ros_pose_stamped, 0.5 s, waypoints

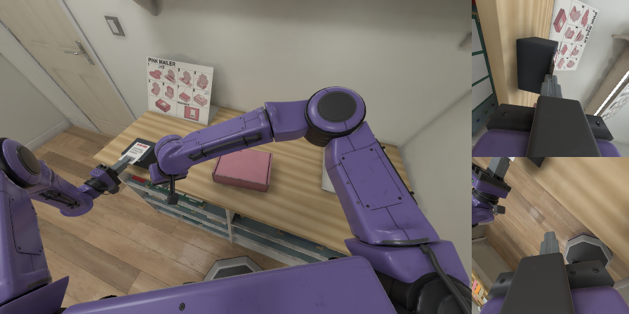R 416 190 970, 18 44 -88, 36 -86 -36, 0. L 590 396 899, 88 -46 -14, 12 -6 99, 0. Base. Head -8 52. Camera 124 -11 1448, 61 -8 -79, -14 -99 0
right_pose: {position: {x: 0.4163, y: 0.1903, z: 0.9705}, orientation: {x: -0.956, y: -0.162, z: -0.129, w: 0.208}}
right_gripper: {position: 0.0000}
left_pose: {position: {x: 0.5902, y: 0.3965, z: 0.8993}, orientation: {x: 0.646, y: 0.389, z: 0.340, w: 0.563}}
left_gripper: {position: 0.0003}
base: {forward: 0.0000, left: 0.0000, turn_left: 0.000}
head: {pan: -0.138, tilt: 0.909}

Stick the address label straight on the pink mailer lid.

right_pose: {position: {x: 0.4253, y: 0.1351, z: 0.9738}, orientation: {x: -0.965, y: -0.112, z: -0.122, w: 0.201}}
right_gripper: {position: 0.0002}
left_pose: {position: {x: 0.5816, y: 0.3968, z: 0.9337}, orientation: {x: 0.647, y: 0.390, z: 0.338, w: 0.561}}
left_gripper: {position: 0.0001}
